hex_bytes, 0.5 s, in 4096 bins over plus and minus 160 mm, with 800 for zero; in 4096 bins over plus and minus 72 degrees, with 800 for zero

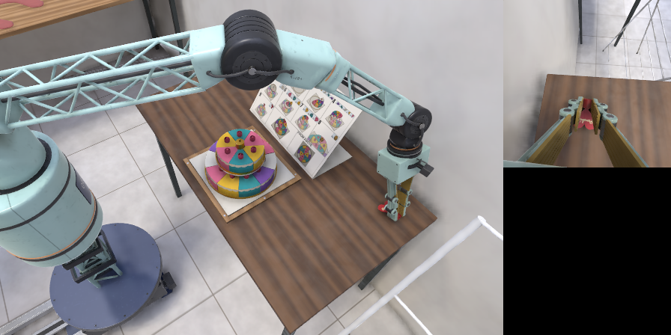R 469 932 518, 17 94 -30, -87 0 -49, 22. Base. Camera 971, 0 80 60, 100 0 0

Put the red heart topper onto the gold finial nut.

60DBA24947B461D7EDE2D800800800
